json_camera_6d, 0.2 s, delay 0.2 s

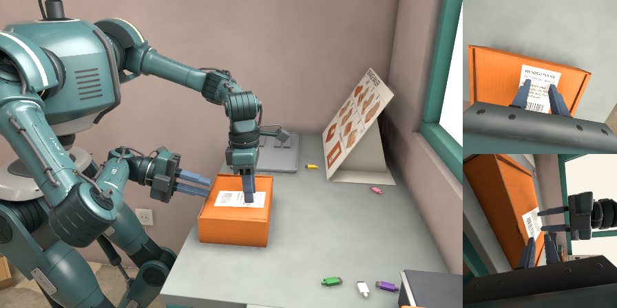R -63 79 941, 96 26 -5, 22 -89 -39, 18. L 44 91 939, 11 92 37, -15 38 -91, 36. Base. Camera 519, -1 -93 -37
{"right": {"position": [-0.063, 0.079, 0.941], "rotation": [0.147, -0.363, 0.920, 0.225, -0.894, -0.389], "gripper": 0.018}, "left": {"position": [0.044, 0.091, 0.939], "rotation": [0.983, -0.042, -0.179, -0.150, 0.378, -0.913], "gripper": 0.036}, "base": [0.000, 0.000, 0.000]}

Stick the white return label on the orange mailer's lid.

{"right": {"position": [-0.066, 0.095, 0.845], "rotation": [0.150, -0.361, 0.921, 0.146, -0.913, -0.382], "gripper": 0.040}, "left": {"position": [0.013, 0.097, 0.947], "rotation": [0.983, -0.042, -0.180, -0.151, 0.381, -0.912], "gripper": 0.036}, "base": [0.000, 0.000, 0.000]}
